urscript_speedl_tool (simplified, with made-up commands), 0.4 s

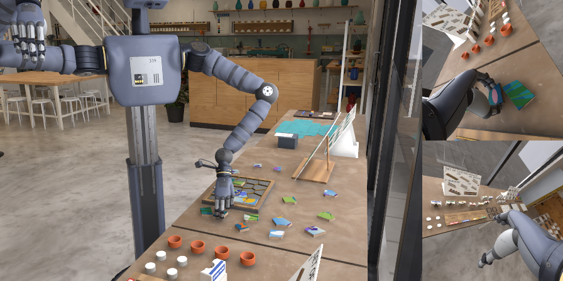R -446 57 958, 0 100 0, 35 0 -94, 96, tips 15 -12 123, 21 106 124, 4 106 125, -13 107 122, -28 104 102. L 25 680 1250, 0 100 0, 4 0 100, 40, tips 15 -19 124, 24 -75 125, 7 -73 125, -10 -40 60, -21 -40 55. Camera 696, 0 29 96, 100 1 0

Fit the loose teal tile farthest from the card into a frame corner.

right: speedl(in_tool([0.000, 0.000, 0.000, 0.00, 0.00, 0.00]), a=5)
right: rq_move(0)
right: set_thumb([0.000, 0.000, 0.000])
right: set_index([0.000, 0.000, 0.000])
right: set_middle([0.000, 0.000, 0.000])
right: set_ring([0.000, 0.000, 0.000])
right: set_little([0.000, 0.000, 0.000])
left: speedl(in_tool([-0.008, 0.056, -0.084, 0.00, 0.00, 0.03]), a=5)
left: rq_move(188)
left: set_thumb([0.000, 0.000, 0.000])
left: set_index([0.000, 0.000, 0.000])
left: set_middle([0.000, 0.000, 0.000])
left: set_ring([-0.002, -0.002, -0.003])
left: set_little([-0.001, -0.003, -0.006])
